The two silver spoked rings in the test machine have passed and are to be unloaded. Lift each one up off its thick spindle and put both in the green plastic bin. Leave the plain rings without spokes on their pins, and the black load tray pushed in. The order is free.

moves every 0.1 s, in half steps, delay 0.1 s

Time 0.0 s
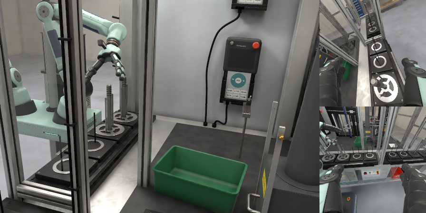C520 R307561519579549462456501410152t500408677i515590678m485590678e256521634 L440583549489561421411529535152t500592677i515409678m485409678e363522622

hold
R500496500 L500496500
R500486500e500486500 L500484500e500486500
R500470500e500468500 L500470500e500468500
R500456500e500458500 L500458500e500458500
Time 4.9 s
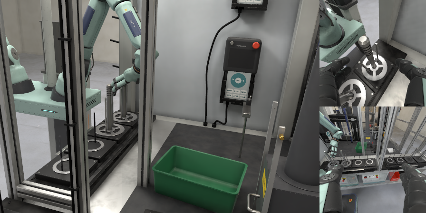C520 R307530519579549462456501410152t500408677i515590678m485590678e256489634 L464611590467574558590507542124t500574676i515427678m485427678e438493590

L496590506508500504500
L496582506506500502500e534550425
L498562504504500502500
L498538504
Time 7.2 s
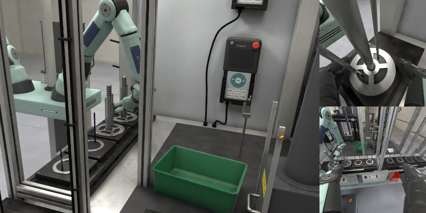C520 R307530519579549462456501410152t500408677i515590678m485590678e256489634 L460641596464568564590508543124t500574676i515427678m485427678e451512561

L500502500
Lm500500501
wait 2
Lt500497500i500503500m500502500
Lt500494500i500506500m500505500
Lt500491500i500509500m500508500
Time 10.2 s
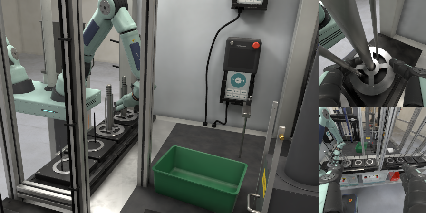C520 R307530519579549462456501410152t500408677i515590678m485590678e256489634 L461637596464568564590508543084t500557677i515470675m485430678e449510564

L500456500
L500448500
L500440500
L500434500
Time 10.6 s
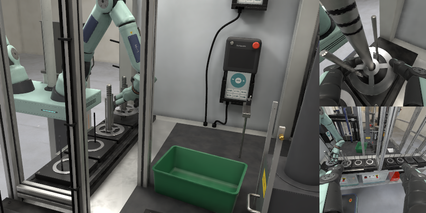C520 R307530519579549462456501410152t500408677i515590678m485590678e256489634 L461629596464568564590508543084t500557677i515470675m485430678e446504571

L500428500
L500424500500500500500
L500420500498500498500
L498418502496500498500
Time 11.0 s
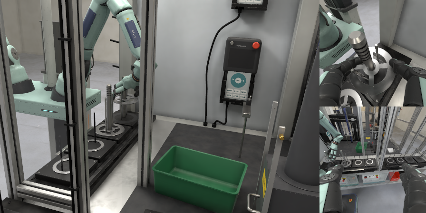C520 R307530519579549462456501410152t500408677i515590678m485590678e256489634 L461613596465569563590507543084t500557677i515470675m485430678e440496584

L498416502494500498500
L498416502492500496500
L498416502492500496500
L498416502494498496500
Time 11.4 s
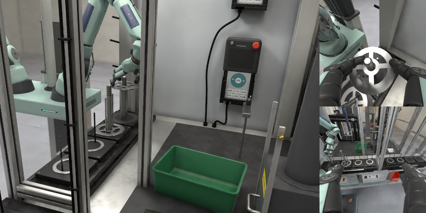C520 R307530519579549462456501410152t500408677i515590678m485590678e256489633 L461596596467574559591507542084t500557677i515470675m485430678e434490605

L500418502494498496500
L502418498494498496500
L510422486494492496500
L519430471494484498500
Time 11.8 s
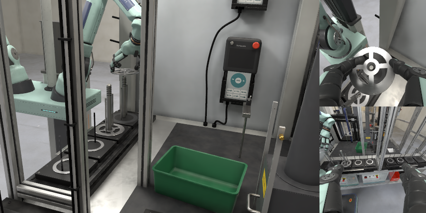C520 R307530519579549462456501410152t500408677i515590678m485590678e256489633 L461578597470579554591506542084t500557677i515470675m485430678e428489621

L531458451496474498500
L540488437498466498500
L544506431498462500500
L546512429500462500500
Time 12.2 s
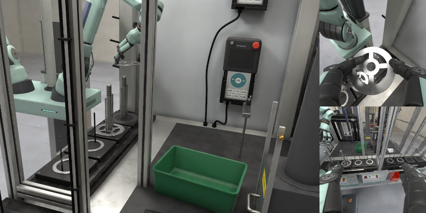C520 R307530519579549462456501410152t500408677i515590678m485590678e256489634 L466568587463582544582506557084t500557677i515470675m485430678e430489615

L546514431500462498500
L544516429498462498500
L544516431498462496500
L544516431498462496500
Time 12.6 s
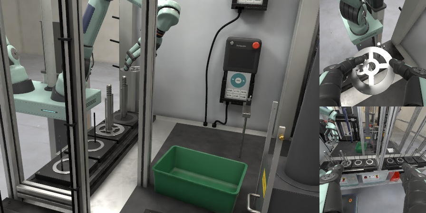C520 R307530519579549462456501410152t500408677i515590678m485590678e256489634 L476571571452582532562506578084t500557677i515470675m485430678e437492596

L544516429498462498500
L544518429498462498500
L544518429498462498500
L544518431500462498500
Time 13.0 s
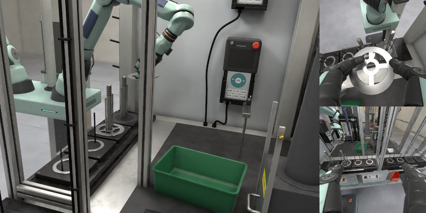C520 R307530519579549462456501410152t500408677i515590678m485590678e256489634 L485575555446582517538506592084t500557677i515469675m485430678e444499580

L542520431500462498500
L542520429498460496500
L542520429498460496500
L542522429498462498500
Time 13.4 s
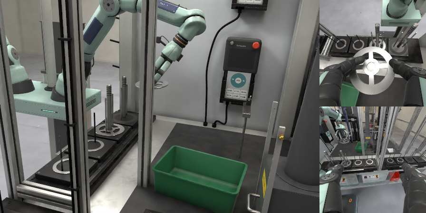C520 R307530519579549462456501410152t500408677i515590678m485590678e256489634 L494579540445583502511505599084t500557677i515469675m485430678e451507570

L544524429498462498500
L544524427498460498500
L542524429500460498500
L542526429500460498500
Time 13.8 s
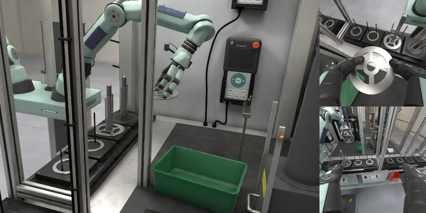C520 R307530519579549462456501410152t500408677i515590678m485590678e256489634 L504584523447584487483505598084t500557677i515469675m485430678e457517561

L544528427498460498500
L544528427498460498500e511546462
L542530427498460498500
L542534425498460496500
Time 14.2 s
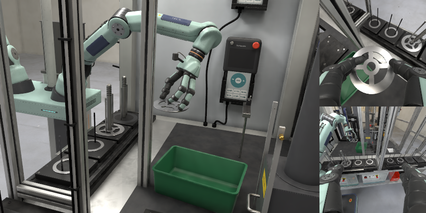C520 R307530519579549462456501410152t500408677i515590678m485590678e256489634 L513591508453584473456504590084t500556677i515469675m485430678e461527554

L542540429498462496500
L542544431498462498500
L540548435498464498500
L536552441498468498500
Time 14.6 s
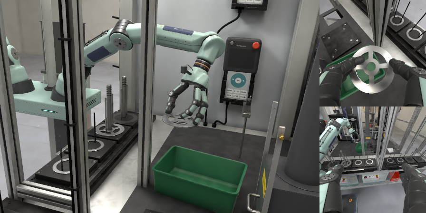C520 R307530519579549462456501410152t500408677i515590678m485590678e256489634 L522600492462584462434504575084t500556677i515469675m485430678e464538547

L531556447498470498500
L529560453498472496500
L525560461498478496500
L519554469498484498500
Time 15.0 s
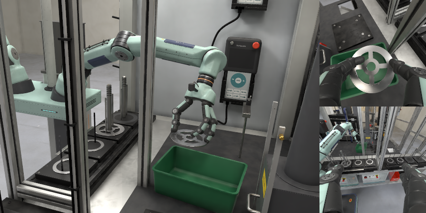C520 R307530519579549462456501410152t500408677i515590678m485590678e256489634 L528612480471585455420504559084t500556677i515469675m485430678e465548542

L513542482500488498500e496528484
L508526490500492498500
L504510496
L502500500498498498500
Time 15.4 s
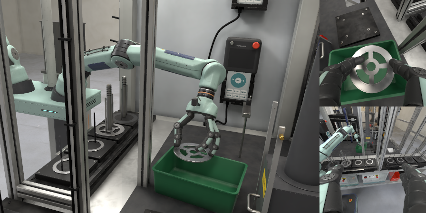C520 R307530519578549462456501410152t500408677i515590678m485590678e256489634 L531622475475585453415504552084t500556677i515469675m485430678e465555539

hold
hold
hold
hold
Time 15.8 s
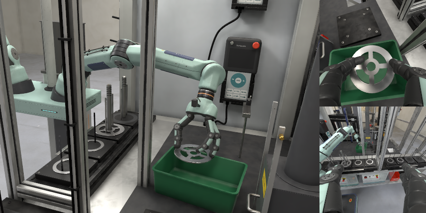C520 R307530519579549462456501410152t500408677i515590678m485590678e256489634 L532622475476585452414505552084t500556677i515469675m485430678e465555539

L500512500
L500528500
L500554500
L500570498
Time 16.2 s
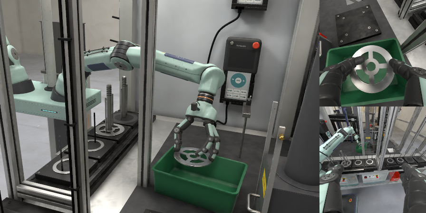C520 R307530519579549462456501410152t500408677i515590678m485590678e256489634 L532627474476585452415505552084t500556677i515469675m485430678e465556538

L498582498
L500582500
L500570502
L500552502e500532492
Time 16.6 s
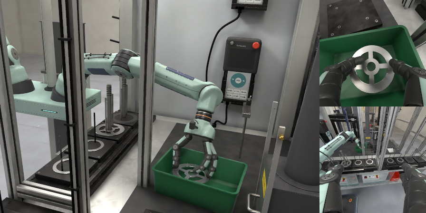C520 R307530519579549462456501410152t500408677i515590678m485590678e256489634 L531645474476585452415505552084t500556677i515469675m485430678e467565537

L498536500
L498528500
L500522500
L500520502
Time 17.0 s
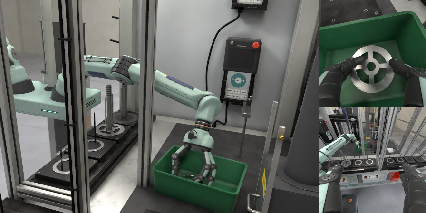C520 R307530519579549462456501410152t500408677i515590678m485590678e256489634 L531653474476585452415505552084t500556677i515469675m485430678e467571536

L500516502
L500510500
hold
hold
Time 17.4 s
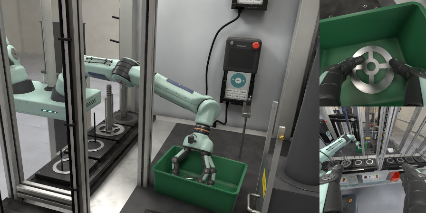C520 R307530519579549462456501410152t500408677i515590678m485590678e256489634 L531657474477585452415506552084t500556677i515469675m485430678e467573536

hold
L500502500t500480498i500497501m500530500
L500500500t500495500i500482503m500517501
Lt500511500i500466503m500503501
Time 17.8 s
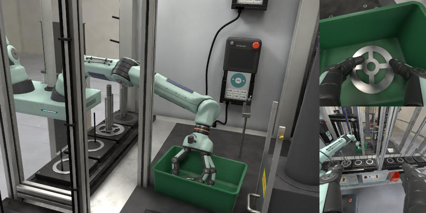C520 R307530519579549462456501410152t500408677i515590678m485590678e256489634 L531657474477585452415506552085t500556677i515468676m485430678e467573536

Lt500516499i500464501m500498500
Lt500518499i500474500m500496500
Lt500510499m500495499
Lm500497500
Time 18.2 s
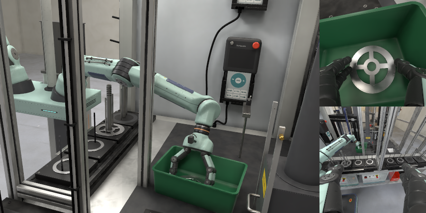C520 R307530519579549462456501410152t500408677i515590678m485590678e256489634 L531657474477585452414506552121t500573677i515430679m485429678e467573536

Lm500499500
hold
Lt500499500m500501500
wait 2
L500498502
L500496502
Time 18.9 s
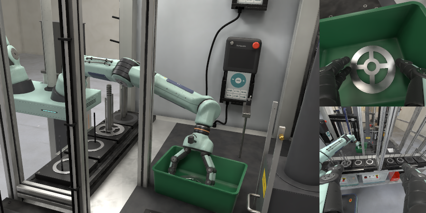C520 R307530519579549462456501410152t500408677i515590678m485590678e256489634 L531657474476585452414505552124t500574676i515427679m485427678e467573536

L500488500
L498476498
L500456500
L500432500
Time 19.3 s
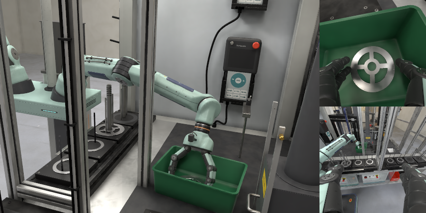C520 R307530519579549462456501410152t500408677i515590678m485590678e256489634 L531654474477585452414505551124t500574676i515427679m485427678e467571536

L500410500
L498396500e490450504
L498390504502502500500
L494388508500506500500
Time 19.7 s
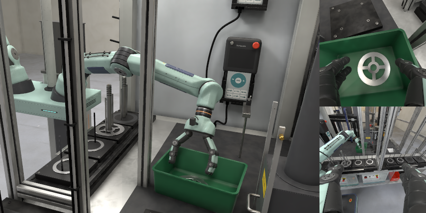C520 R307530519579549462456501410152t500408677i515590678m485590678e256489634 L532636474477585452414506551124t500574676i515427679m485427678e465561537

L487392522500514502500
L471398545500526502500
L458414569500540500500t500501500
L446434588500554502500
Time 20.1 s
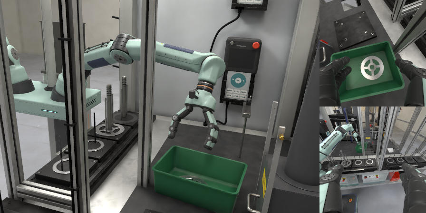C520 R307530519579549462456501410152t500408677i515590678m485590678e256489634 L528613479472585455420506560124t500573676i515427679m485427678e464548541

L437450598500562504500e497448532
L433458604500566504500e491446532
L429462602502568504500
L425464596502570504500
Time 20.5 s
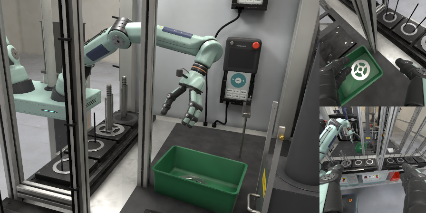C520 R307530519579549462456501410152t500408677i515590678m485590678e256489633 L515601500456584469451507587125t500574676i515427679m485427678e461533548

L422468588502570504500
L420474582502570504500
L416478572504570504500
L414482564504572504500e457448523
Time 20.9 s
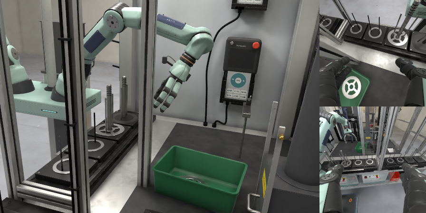C520 R307530519579549462456501410152t500408677i515590678m485590678e256489633 L499594520446584493498507600125t500574676i515427679m485427678e455519557

L412488555504572506500e453452521
L409494545504570506500
L407500539504570506500
L403506535506570506500
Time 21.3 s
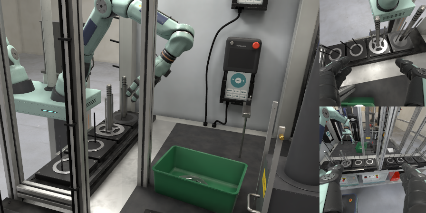C520 R307530519579549462456501410152t500408677i515590678m485590678e256489634 L480591533448583522547507588125t500574676i515427679m485427678e445507563

L403522533506566506500
L409548535508558506500
L425572536510544508500
L451588529510526508500
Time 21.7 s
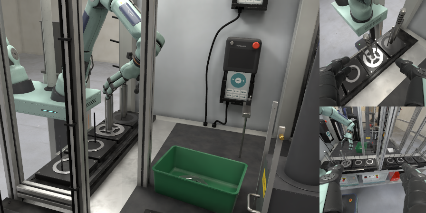C520 R307530519579549462456501410152t500408677i515590678m485590678e256489633 L461596541461580547582506557125t500574676i515427679m485427678e437500569

L471596525510512508500
L481598523510504508500
L485594522508500506500
L487588522508498504500
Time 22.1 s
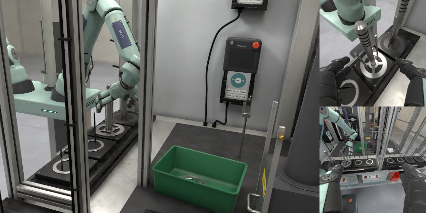C520 R307530519579549462456501410152t500408677i515590678m485590678e256489634 L453616547463573558588507547125t500574676i515427679m485427678e438506559

L489574518506500504500e505540450
L492552512
L496528506500500502500
L498510502
